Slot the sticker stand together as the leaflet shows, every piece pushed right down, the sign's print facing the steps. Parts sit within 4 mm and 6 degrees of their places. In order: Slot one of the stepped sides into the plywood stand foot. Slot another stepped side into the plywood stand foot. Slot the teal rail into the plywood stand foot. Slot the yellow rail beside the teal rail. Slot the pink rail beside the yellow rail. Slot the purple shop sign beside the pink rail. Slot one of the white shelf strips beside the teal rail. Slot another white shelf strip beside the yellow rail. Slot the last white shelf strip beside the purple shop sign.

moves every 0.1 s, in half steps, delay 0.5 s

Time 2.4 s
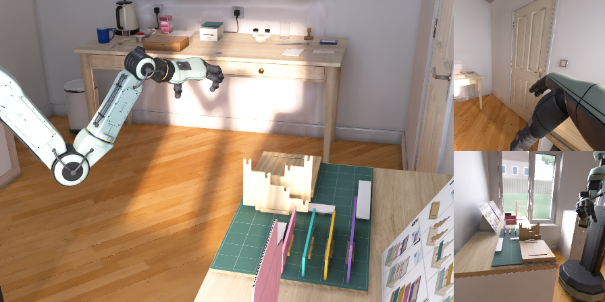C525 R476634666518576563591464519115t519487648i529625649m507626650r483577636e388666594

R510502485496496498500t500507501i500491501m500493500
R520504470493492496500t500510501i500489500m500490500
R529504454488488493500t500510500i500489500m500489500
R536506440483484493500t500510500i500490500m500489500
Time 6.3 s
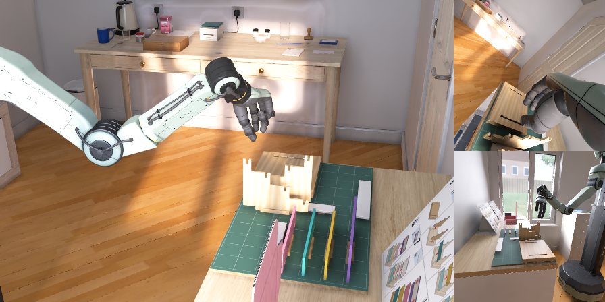C525 R518644596521597513544479587022t520536648i531577650m508577650r487548580e423637566

Re486472501
Re488472501
Re488472501
Re488472501
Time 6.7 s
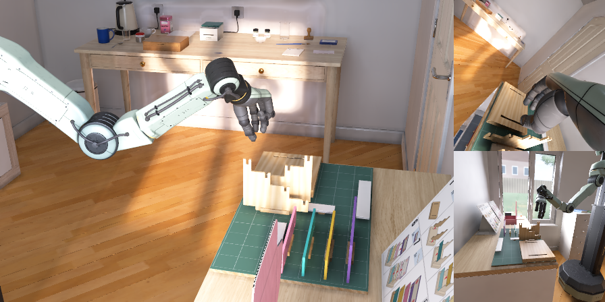C525 R518644596521597513544479587022t520536648i531577650m508577650r487548580e421632566

Re490470502
Re490468502
Re490468502
R500500500e490468502
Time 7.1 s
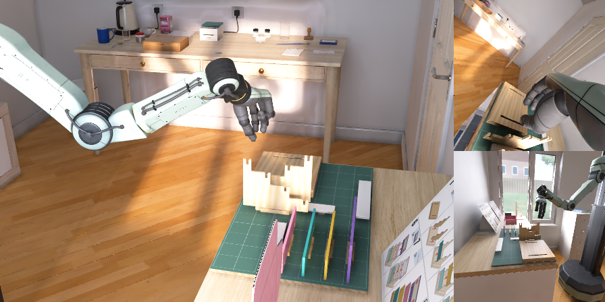C525 R518644596521597513544479587022t520536648i531577650m508577650r487548580e418626566

Re493470501
Re495474502
Re496480500
R500498500e496482500
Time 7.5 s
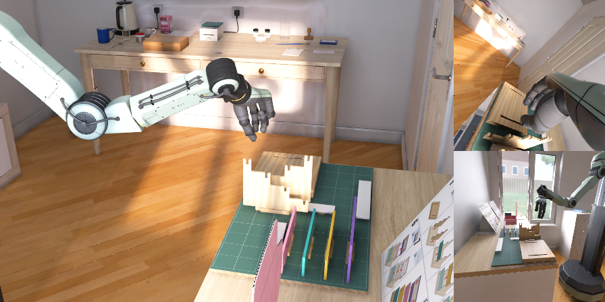C525 R518644596521597513544479587022t520536648i531577650m508577650r487548580e415619566

Re497484501
hold
R500498500e498494499
Re500494500
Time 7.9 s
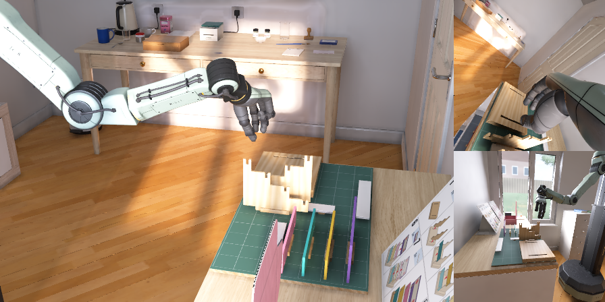C525 R518644596521597513544479587022t520535649i531577650m508577650r487548580e414612567

R500498500
hold
hold
hold
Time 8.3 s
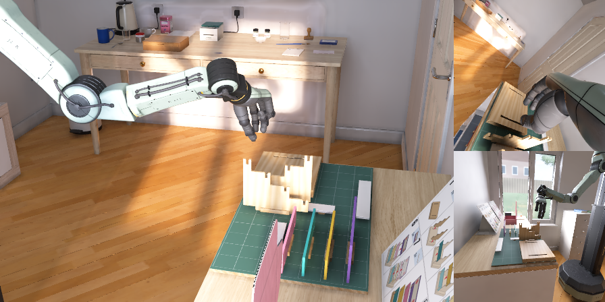C525 R518644596521597513544479587022t520536649i531577650m508577650r487548580e413609567

R499500497
R500500496 B500500501
B500500503
R502498496 B500500504
R501498494 B500500505
R500500491 B500500506
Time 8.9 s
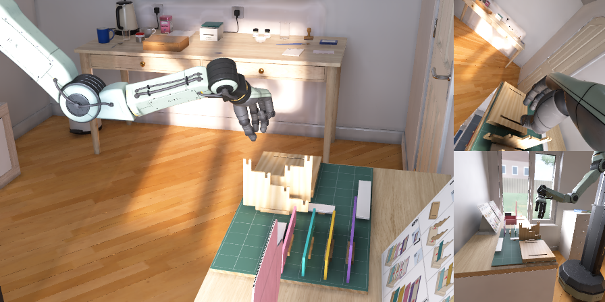C525 R518644596521597513544479587022t520536648i531577650m508577650r487548580e413608567

R499500488500502500500 B500500508
R501500485 B500500509
R503500481500504500500 B500500509
R503498477 B500500510
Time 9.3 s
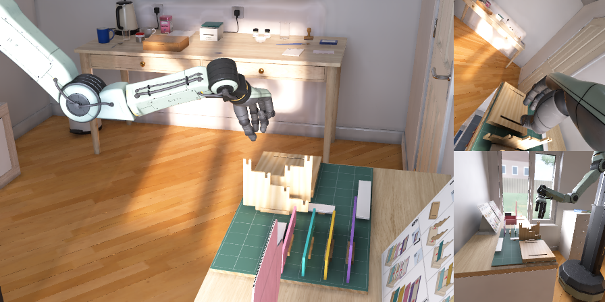C525 R518644596521597513543479588022t520535648i531577650m508577650r487548580e413608567

R502500474500504500500 B500500512
R502500474500504500500 B500500513
R502500470498504499500 B500500513
R504498466498506499500 B500500514
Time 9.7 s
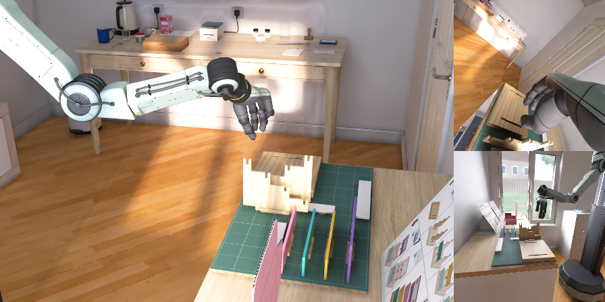C525 R518644598521597513542479588022t520535648i531577650m508577650r487548580e413608568

R503500463500506500500 B500500515
R503500463500506500500 B500500516
R504500462500506500500 B500500517
R505500460500506500500 B500500518
